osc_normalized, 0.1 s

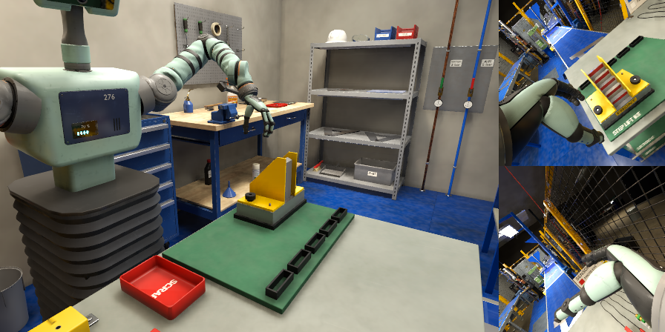R 386 -235 523, 82 57 -7, 57 -82 -2, 81, tips 13 -10 103, 18 89 104, 3 90 105. L 387 321 216, 0 -17 -98, -100 4 -1, 60, tips 13 -3 105, 17 -76 105, 3 -76 105. Base. Camera 880 -461 401, -53 79 -30, 83 55 0

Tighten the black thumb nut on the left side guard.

[0.002, 0.003, 0.000, 0.000, 0.000, 0.000, -1.00, 0.000, 0.000, 0.000, 0.000, 0.000, 0.000, 0.000, 0.000, 0.000, 0.004, 0.003, -0.003, 0.000, 0.000, 0.000, -0.48, 0.000, 0.000, 0.000, 0.000, 0.000, 0.000, 0.000, 0.000, 0.000, 0.000, 0.000, 0.000]
